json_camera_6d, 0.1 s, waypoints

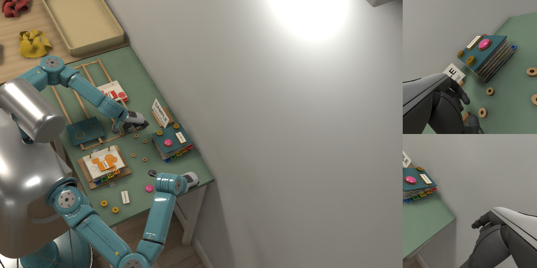R -58 208 1665, -12 55 82, 76 -48 44, 72, tips 15 -12 123, 16 106 124, 6 44 74. L -283 -12 1955, -12 56 82, -91 26 -32, 13, tips 17 -27 106, 17 -67 108, 6 -43 74. Base. Camera 1665, 12 -56 -82
{"right": {"position": [-0.058, 0.208, 1.665], "rotation": [-0.637, -0.680, 0.362, 0.761, -0.481, 0.435], "gripper": 0.072, "thumb": [0.015, -0.012, 0.123], "index": [0.016, 0.106, 0.124], "middle": [0.006, 0.044, 0.074]}, "left": {"position": [-0.283, -0.012, 1.955], "rotation": [0.394, 0.786, -0.476, -0.911, 0.264, -0.318], "gripper": 0.013, "thumb": [0.017, -0.027, 0.106], "index": [0.017, -0.067, 0.108], "middle": [0.006, -0.043, 0.074]}, "base": [0.000, 0.000, 0.000]}

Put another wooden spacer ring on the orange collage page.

{"right": {"position": [-0.059, 0.207, 1.665], "rotation": [-0.637, -0.680, 0.362, 0.761, -0.481, 0.435], "gripper": 0.071, "thumb": [0.015, -0.012, 0.123], "index": [0.016, 0.106, 0.124], "middle": [0.006, 0.044, 0.074]}, "left": {"position": [-0.282, -0.011, 1.962], "rotation": [0.422, 0.781, -0.461, -0.898, 0.290, -0.331], "gripper": 0.013, "thumb": [0.017, -0.027, 0.107], "index": [0.017, -0.067, 0.108], "middle": [0.006, -0.044, 0.075]}, "base": [0.000, 0.000, 0.000]}
